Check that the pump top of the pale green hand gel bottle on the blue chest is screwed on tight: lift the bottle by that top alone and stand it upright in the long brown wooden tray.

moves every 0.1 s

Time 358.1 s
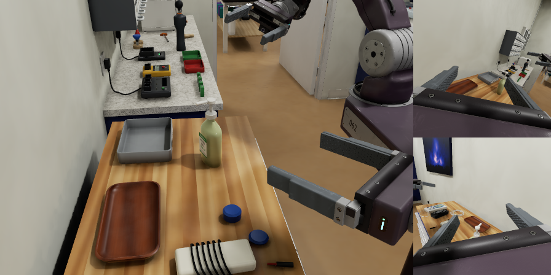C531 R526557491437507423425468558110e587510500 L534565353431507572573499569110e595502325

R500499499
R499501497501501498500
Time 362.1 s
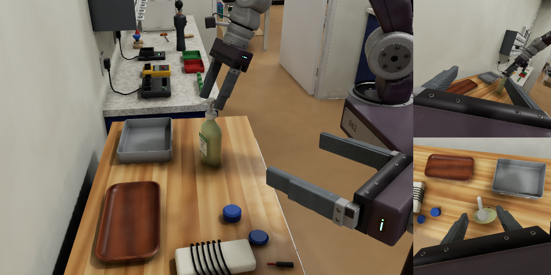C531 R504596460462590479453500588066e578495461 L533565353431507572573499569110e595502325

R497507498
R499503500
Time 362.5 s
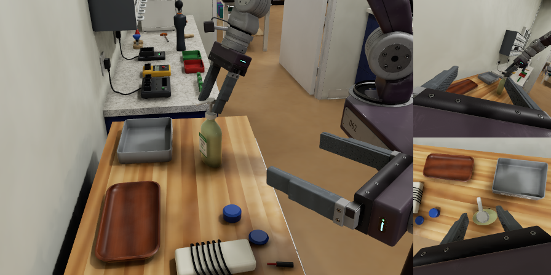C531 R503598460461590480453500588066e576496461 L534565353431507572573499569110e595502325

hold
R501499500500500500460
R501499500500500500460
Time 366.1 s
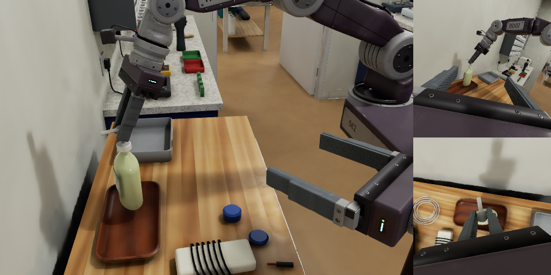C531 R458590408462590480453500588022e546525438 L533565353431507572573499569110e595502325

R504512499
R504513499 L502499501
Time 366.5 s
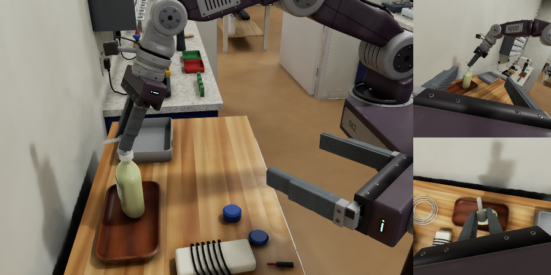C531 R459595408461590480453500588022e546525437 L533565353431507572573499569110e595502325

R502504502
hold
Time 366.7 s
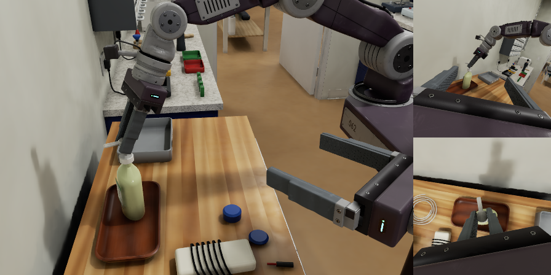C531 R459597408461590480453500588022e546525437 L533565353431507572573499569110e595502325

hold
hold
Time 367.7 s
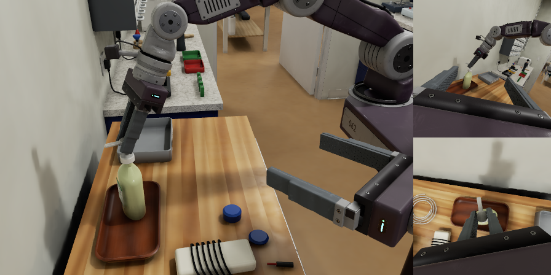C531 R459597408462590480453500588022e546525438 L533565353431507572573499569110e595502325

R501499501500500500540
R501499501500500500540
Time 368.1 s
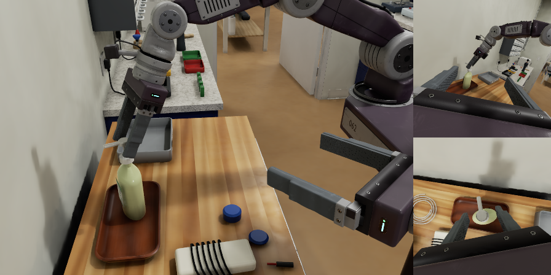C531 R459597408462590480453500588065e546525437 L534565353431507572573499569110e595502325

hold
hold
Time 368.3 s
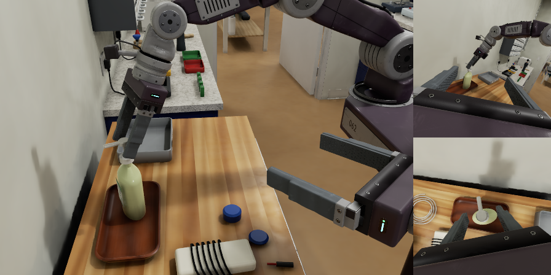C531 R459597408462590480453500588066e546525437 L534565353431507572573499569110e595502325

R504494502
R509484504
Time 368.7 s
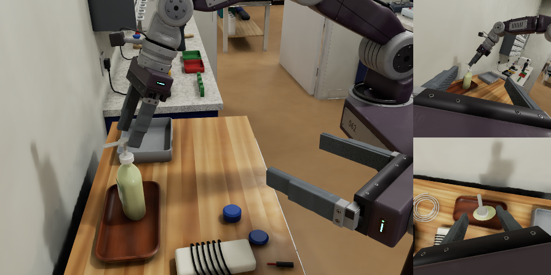C531 R462589410461590480453500588066e549520439 L533565353431507572573499569110e595502325

R525462514
R528463515500500500500
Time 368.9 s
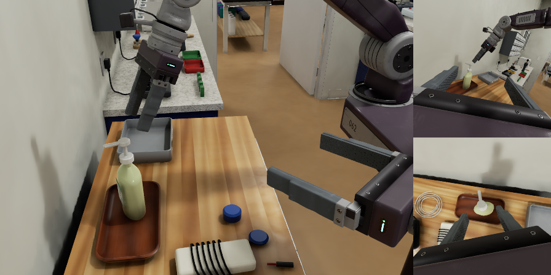C531 R466583412461590479453500588066e554513440 L534565353431507572573499569110e595502325

R527469515
R523477513
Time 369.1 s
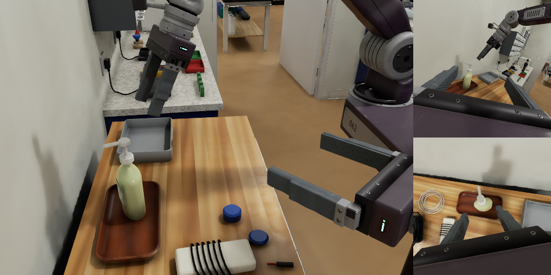C531 R473576416461590479453500588066e560507443 L534565353431507572573499569110e595502325

R516486509
R508494504
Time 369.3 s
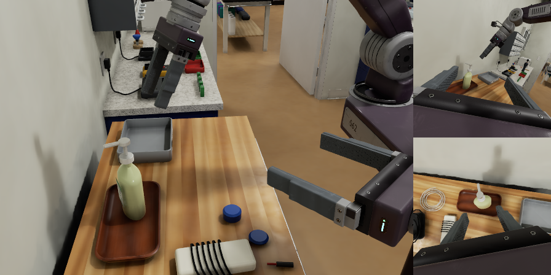C531 R475573417461590479453500588066e564504444 L534565353431507572573499569110e595502325

hold
hold
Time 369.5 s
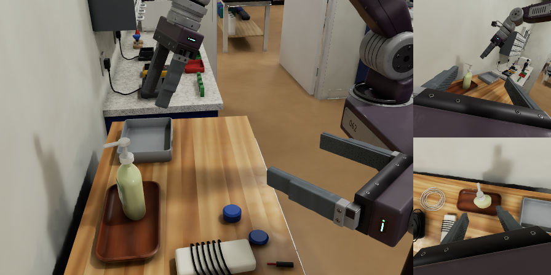C531 R476573417461590480453500588066e564503444 L534565353431507572573499569110e595502325

hold
hold
hold
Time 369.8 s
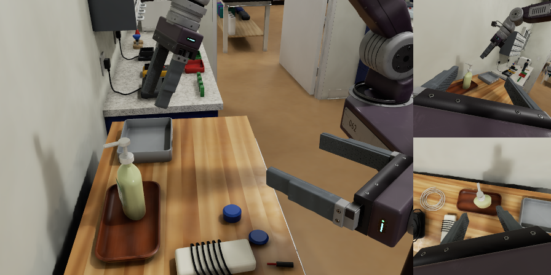C531 R475573417461590480453500588066e564504444 L533565353431507572573499569110e595502325

hold
hold
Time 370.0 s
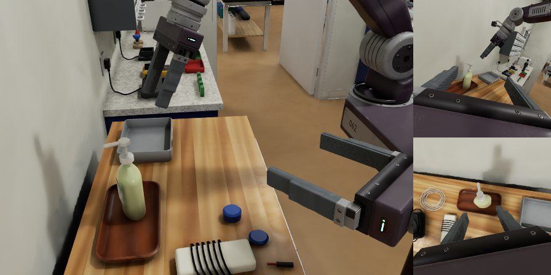C531 R476573417461590480453500588066e564504444 L534565353431507572573499569110e595502325

hold
hold
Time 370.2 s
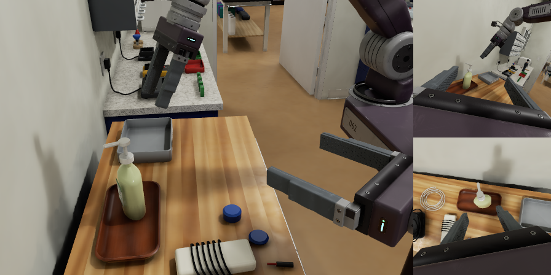C531 R476573417461590480453500588066e564504444 L534565353431507572573499569110e595502325

hold
hold
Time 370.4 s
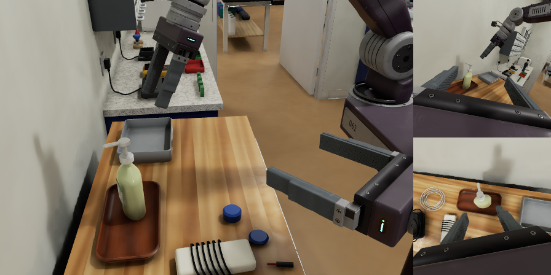C531 R476573417461590480453500588066e564504444 L533565353431507572573499569110e595502325

hold
hold
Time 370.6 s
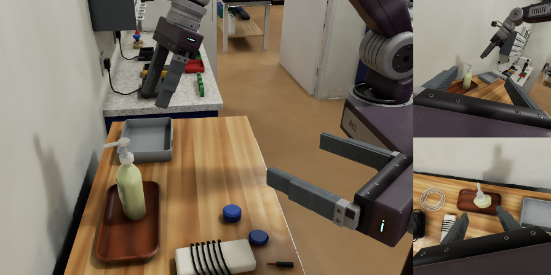C531 R476573417461590480453500588066e564504444 L534565353431507572573499569110e595502325

done
